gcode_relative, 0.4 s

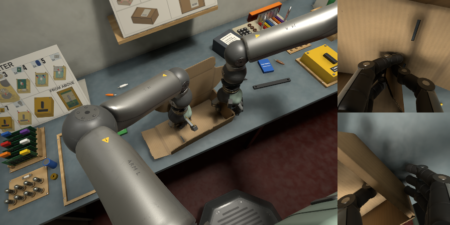R 517 -80 37, -2 -4 -100, -50 -86 5, 42, tips 0 -30 144, 23 30 147, 0 29 147, -23 26 145. L 553 128 22, 14 2 -99, -19 98 0, 0, tips 0 4 143, 23 6 141, 0 -11 148, -23 -1 144. Base. Camera 179 243 763, 51 -11 -85, -38 -92 -11

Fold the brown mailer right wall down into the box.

T1 G91 G1 X-5.1 Y2.1 Z2.6 A0.0 B-0.3 C-1.0 S65.3
T1 M100 (thumb) 0.0 -13.9 0.3
T1 M100 (index) 0.0 8.2 0.0
T1 M100 (middle) 0.0 8.1 0.0
T1 M100 (ring) 0.0 14.3 1.8
T2 G91 G1 X0.0 Y0.0 Z0.0 A0.0 B0.0 C0.0 S0.2
